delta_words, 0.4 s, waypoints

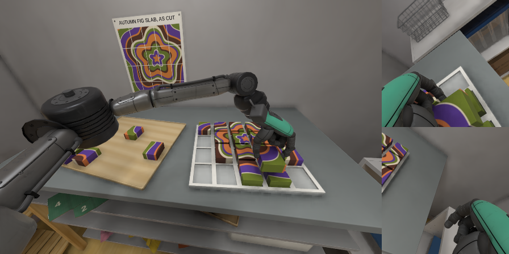R 472 167 135, 0 100 0, 31 0 95, 40, tips 15 9 124, 15 84 125, 6 44 74, -9 40 66, -21 39 60. L 205 289 296, -1 100 -1, -99 -1 12, 34, tips 16 -14 124, 16 -79 125, 7 -45 63, -10 -43 56, -22 -41 51. Base. Head 18 21. Camera 392, -3 53 85, 100 6 0

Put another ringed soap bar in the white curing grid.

R right 0 tipaway 0 close 1t500500500i500500500m500500500r500500500l500500500 L right 91 down 15 near 12 tipaway 1 ccw 1 tipright 1 close 15t501485498i501515498m500501500r500500500l501501501 B500500500
